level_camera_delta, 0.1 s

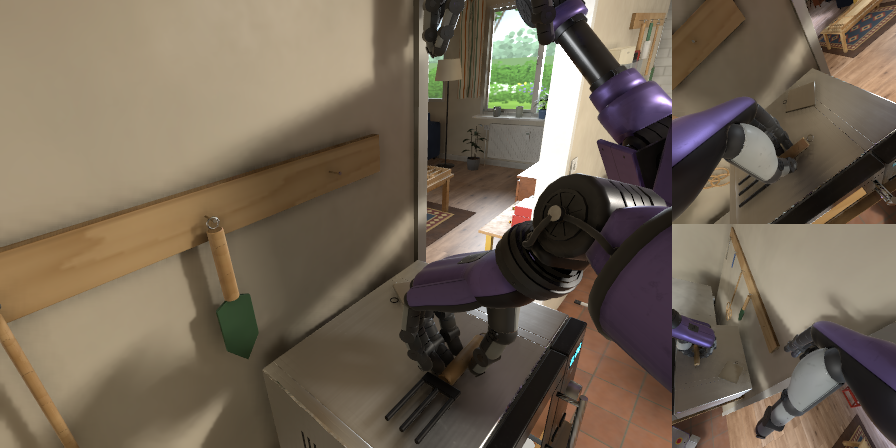R 296 -3 775, 0 100 0, -100 0 2, 168, tips 26 -19 216, 37 182 218, 7 183 219, -22 184 213, -49 181 180. L 169 467 463, 0 100 1, 62 0 -79, 18, tips 26 -57 218, 36 -102 219, 7 -100 219, -22 -97 213, -49 -99 191. Camera 501, -4 42 91, 100 9 0

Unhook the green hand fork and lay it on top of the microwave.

R500500500 L500506499500500500485t500482495i500510497m500505498r500501500
